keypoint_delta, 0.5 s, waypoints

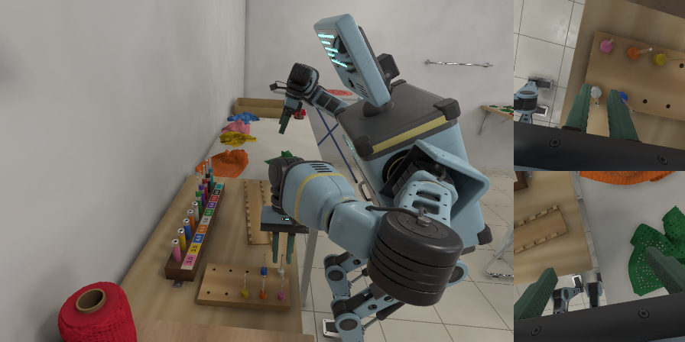R 115 340 1085, -26 96 2, 7 0 100, 110. L 80 484 503, -1 96 -27, -100 1 5, 21. Base. Camera 567, 2 45 89, 100 -4 0

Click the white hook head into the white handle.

R500500500 L501534501520500497478500500 B500500500
